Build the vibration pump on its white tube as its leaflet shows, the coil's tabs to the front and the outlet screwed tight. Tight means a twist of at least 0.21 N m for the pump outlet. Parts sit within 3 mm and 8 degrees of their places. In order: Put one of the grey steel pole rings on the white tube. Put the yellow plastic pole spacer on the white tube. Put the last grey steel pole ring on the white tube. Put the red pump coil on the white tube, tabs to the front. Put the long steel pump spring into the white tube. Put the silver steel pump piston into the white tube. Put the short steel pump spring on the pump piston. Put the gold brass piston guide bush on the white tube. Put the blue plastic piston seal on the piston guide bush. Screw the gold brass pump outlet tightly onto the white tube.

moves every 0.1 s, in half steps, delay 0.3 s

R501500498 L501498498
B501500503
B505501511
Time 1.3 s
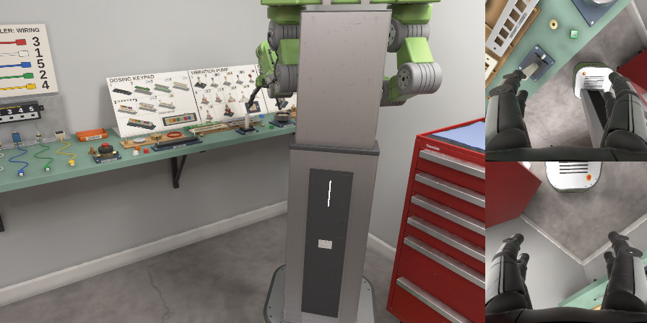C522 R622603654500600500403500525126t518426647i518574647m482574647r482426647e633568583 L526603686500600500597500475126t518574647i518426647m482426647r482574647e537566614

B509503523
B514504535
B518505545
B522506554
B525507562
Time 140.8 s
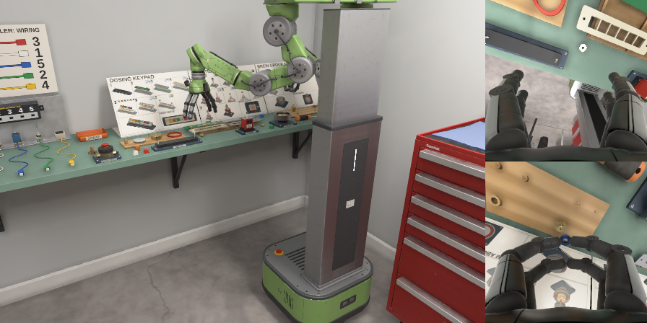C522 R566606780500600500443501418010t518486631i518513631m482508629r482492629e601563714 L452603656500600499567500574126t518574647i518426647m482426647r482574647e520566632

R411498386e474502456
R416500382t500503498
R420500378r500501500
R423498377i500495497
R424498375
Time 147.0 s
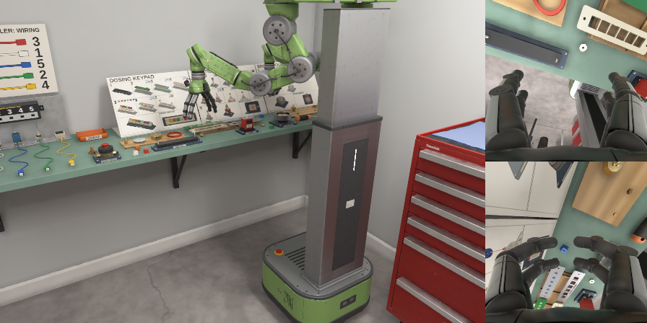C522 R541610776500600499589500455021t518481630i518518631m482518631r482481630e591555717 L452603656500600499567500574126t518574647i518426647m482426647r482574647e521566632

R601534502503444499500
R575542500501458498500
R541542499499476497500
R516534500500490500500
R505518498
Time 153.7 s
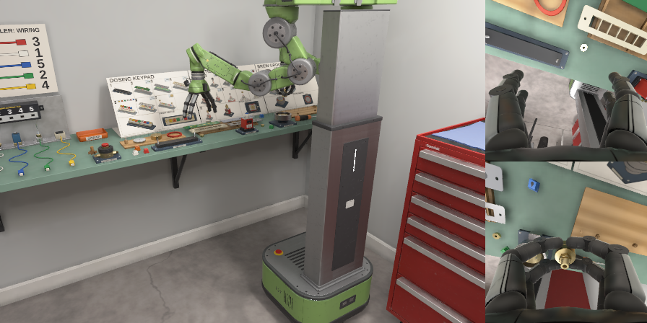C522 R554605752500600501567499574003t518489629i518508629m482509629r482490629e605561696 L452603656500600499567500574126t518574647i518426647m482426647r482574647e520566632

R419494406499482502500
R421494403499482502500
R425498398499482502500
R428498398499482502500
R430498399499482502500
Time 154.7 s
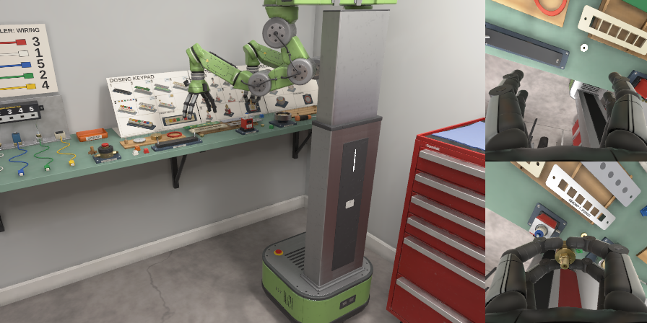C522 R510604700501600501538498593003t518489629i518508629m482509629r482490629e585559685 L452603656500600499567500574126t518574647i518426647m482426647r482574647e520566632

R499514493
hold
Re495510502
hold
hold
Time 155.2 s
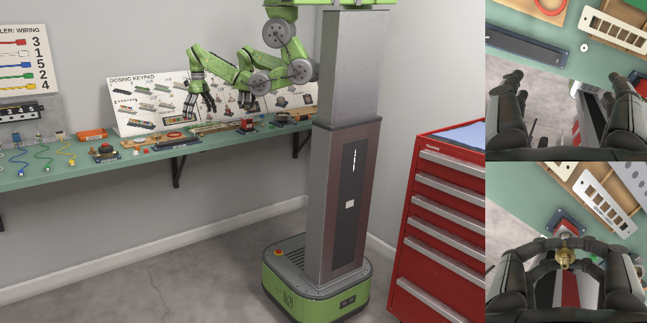C522 R505608692500600501533499594003t518489629i518508629m482509629r482490629e580562681 L452603656500600499567500574126t518574647i518426647m482426647r482574647e520566632

hold
hold
R504498502
hold
hold
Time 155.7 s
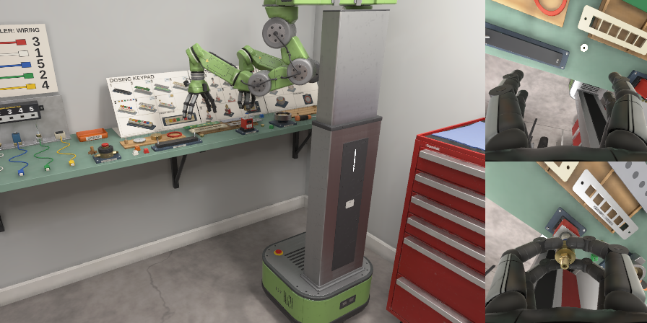C522 R504608692500600501533500594003t518489629i518508629m482509629r482490629e580562681 L452603655500600499567500574126t518574647i518426647m482426647r482574647e520566632

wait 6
R503506499
R500514500
R500516500
R501514498
R503512499
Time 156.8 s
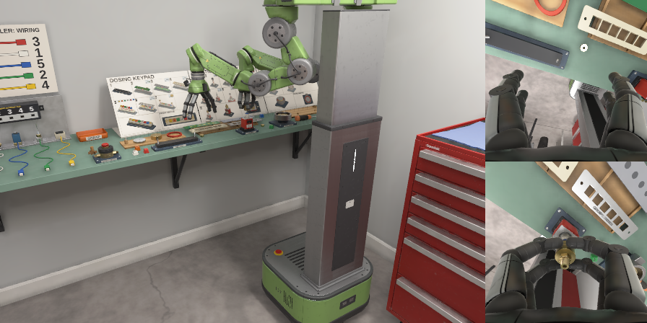C522 R505609692500600501533500594003t518489629i518508629m482509629r482490629e580563682 L452603656500600499567500574126t518574647i518426647m482426647r482574647e520566632

R504512500
R504508500
hold
hold
hold
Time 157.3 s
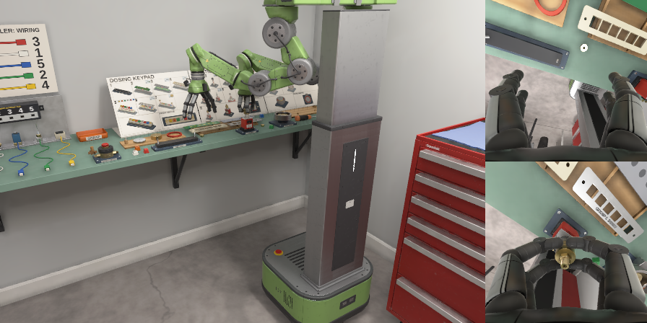C522 R504613692500600501533500594003t518489629i518508628m482508628r482490629e580565682 L452603656500600499567500574126t518574647i518426647m482426647r482574647e520566632

R500500500500534500500
R500500500500570500500
R500498500500592500500
R500498500502604501500
R500498500502608501500
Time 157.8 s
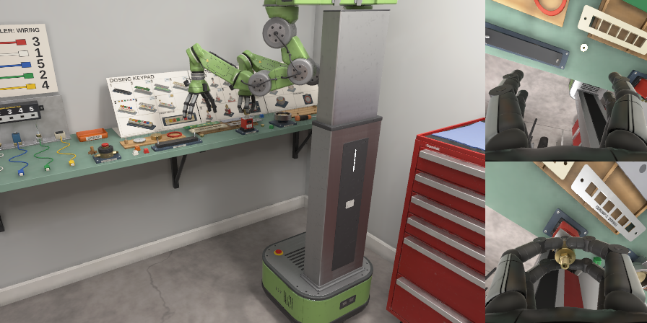C522 R504614692500600500549500587003t518489629i518508628m482509628r482490629e579566682 L452603656500600499567500574126t518574647i518426647m482426647r482574647e520566632

R500496500499610502500m500497499
R502496501499612502500
R502498501500610500500
R500498500500610500500
R502498501502610501500
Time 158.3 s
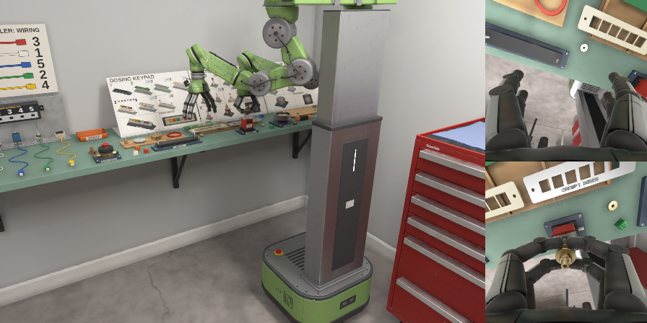C522 R504614692500600500600500508003t518489629i518508629m482509629r482490629e579571682 L452603655500600499567500574126t518574647i518426647m482426647r482574647e520566632

R501496503502610501500
R499496502500612500500e495500502
R501496503500612500500
R501496503500610500500e496500500
R501496503500610500500e496498500
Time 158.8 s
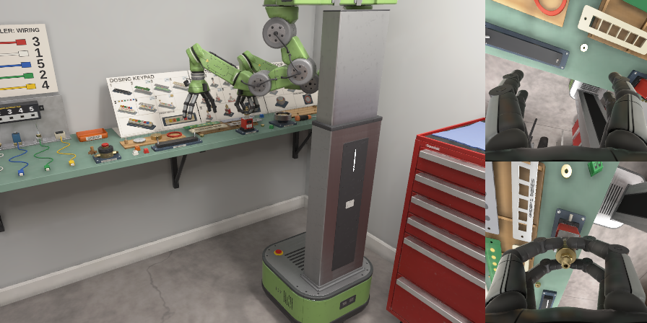C522 R504614692500600501567501425003t518489629i518508629m482509629r482491629e578575682 L452603655500600499567500574126t518574647i518426647m482426647r482574647e520566632

R501496503500610500500e498496499
R501496503502612501500e498496499
R501496503501610503500e498498499
R501496503499610502500e499500502
R501496503499610502500e497498501
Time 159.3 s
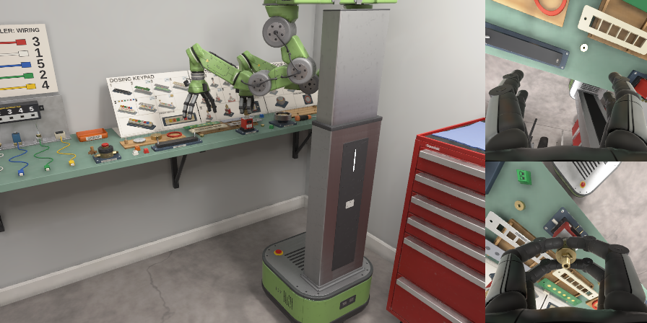C522 R504614692500600500470500405003t518489629i518508629m482509629r482491629e577575682 L452603655500600500567500574126t518574647i518426647m482426647r482574647e520566632

R501496503500612500500
R501496503500612500500e497496501 Le500502500
R501496503501610503500e500492500 Le500504500
R502496501501608503500
R502496501499598502500
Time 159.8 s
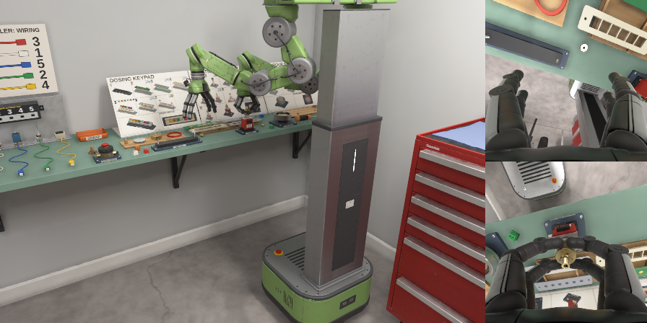C522 R504614692500600500403500477003t518489629i518508629m482509629r482491629e577576682 L452603655500600499567500574126t518574647i518426647m482426647r482574647e520566632

R502496501500580500500
R502496501500546500500
R502496501500516500500
hold
hold
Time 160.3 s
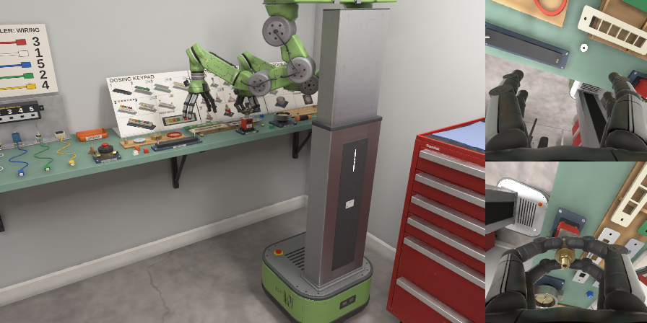C522 R504614692500600500423500564002t518489629i518507629m482508629r482490629e577577682 L452603656500600499567500574126t518574647i518426647m482426647r482574647e520566632

Rt500499500i500499499m500498499
Rt500498501i500503501m500502500r500499500
Rt500496502i500508502m500507502r500495501
Rt500495502i500509502m500508502r500494501
Ri500508501r500494501
Rt500497500i500504500
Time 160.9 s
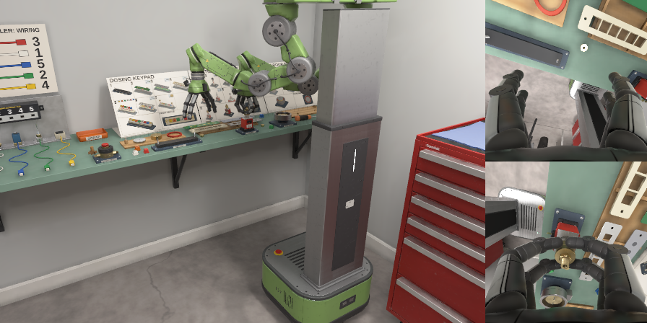C522 R504614692500600500428500570004t518488629i518508629m482509629r482489630e576577682 L452603656500600499567500574126t518574647i518426647m482426647r482574647e520566632

Rt500499500i500501500r500499500
hold
R503500499500484500500t500501500
R503500499500454500500
R503498499500426500500
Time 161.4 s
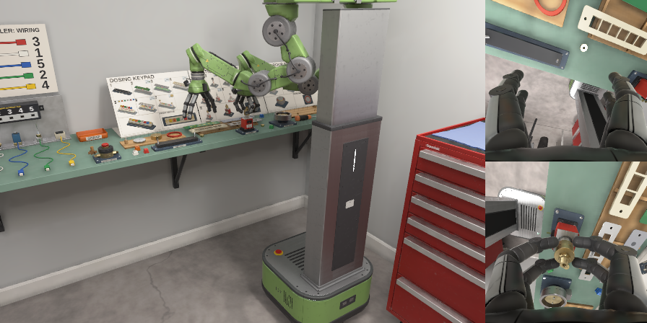C522 R504614692500600500428500569018t518483631i518517630m482516631r482483631e576576682 L452603656500600499567500574126t518574647i518426647m482426647r482574647e520566632

R504498497500406500500
R504500497500396500500
R503500499500394500500
R504498500500394500500
R504498500500394500500
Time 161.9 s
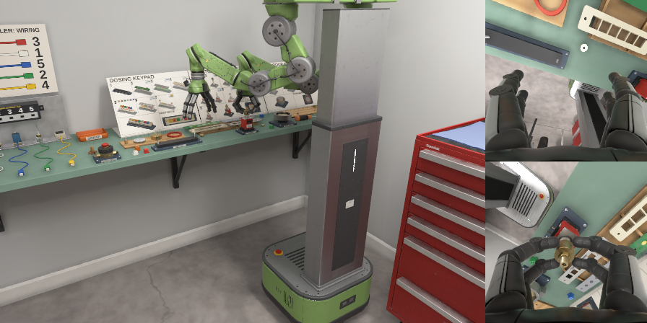C522 R504614692500600501401500516017t518484631i518516630m482516631r482483631e577574682 L452603656500600499567500574126t518574647i518426647m482426647r482574647e520566632

R503498499500394500500
R503498499500394500500
R503498499500394500500
R503500499500394500500
R502498501500394500500
